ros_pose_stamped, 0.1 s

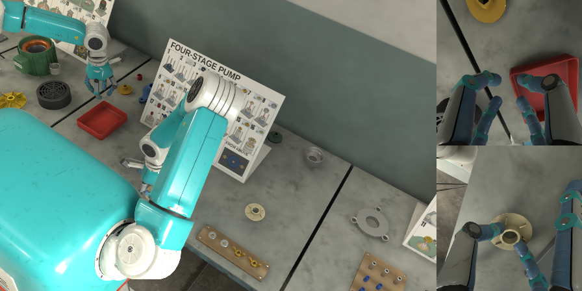R 325 -64 14, -1 0 -100, 95 -30 -1, 22, tips 0 -17 123, 87 0 116, 0 18 122, -90 0 114. L 494 313 71, 0 0 -100, 49 -87 0, 33, tips 0 23 123, 23 0 123, 0 -23 123, -23 0 123. Base. Camera -220 -506 1004, 61 30 -74, 56 -82 13
right_pose: {position: {x: 0.3254, y: -0.0640, z: 0.0144}, orientation: {x: -0.806, y: -0.593, z: 0.002, w: 0.003}}
right_gripper: {position: 0.0222}
right_thumb: {thumb_x: 0.0000, thumb_y: -0.0173, thumb_z: 0.1227}
right_index: {index_x: 0.0868, index_y: 0.0000, index_z: 0.1162}
right_middle: {middle_x: 0.0000, middle_y: 0.0184, middle_z: 0.1223}
right_ring: {ring_x: -0.0902, ring_y: 0.0000, ring_z: 0.1136}
left_pose: {position: {x: 0.4943, y: 0.3134, z: 0.0709}, orientation: {x: 0.968, y: 0.252, z: 0.001, w: 0.002}}
left_gripper: {position: 0.0331}
left_thumb: {thumb_x: 0.0000, thumb_y: 0.0234, thumb_z: 0.1231}
left_index: {index_x: 0.0228, index_y: 0.0000, index_z: 0.1229}
left_middle: {middle_x: 0.0000, middle_y: -0.0231, middle_z: 0.1231}
left_ring: {ring_x: -0.0230, ring_y: 0.0000, ring_z: 0.1232}
base: {forward: 0.0000, left: 0.0000, turn_left: 0.000}

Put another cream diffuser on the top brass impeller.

right_pose: {position: {x: 0.3262, y: -0.0639, z: 0.0411}, orientation: {x: -0.787, y: -0.617, z: 0.002, w: 0.003}}
right_gripper: {position: 0.0075}
right_thumb: {thumb_x: 0.0000, thumb_y: -0.0140, thumb_z: 0.1213}
right_index: {index_x: 0.0898, index_y: 0.0000, index_z: 0.1136}
right_middle: {middle_x: 0.0000, middle_y: 0.0130, middle_z: 0.1201}
right_ring: {ring_x: -0.0862, ring_y: 0.0000, ring_z: 0.1166}
left_pose: {position: {x: 0.4943, y: 0.3133, z: 0.0711}, orientation: {x: 0.968, y: 0.252, z: 0.001, w: 0.002}}
left_gripper: {position: 0.0329}
left_thumb: {thumb_x: 0.0000, thumb_y: 0.0235, thumb_z: 0.1230}
left_index: {index_x: 0.0227, index_y: 0.0000, index_z: 0.1229}
left_middle: {middle_x: 0.0000, middle_y: -0.0227, middle_z: 0.1230}
left_ring: {ring_x: -0.0226, ring_y: 0.0000, ring_z: 0.1233}
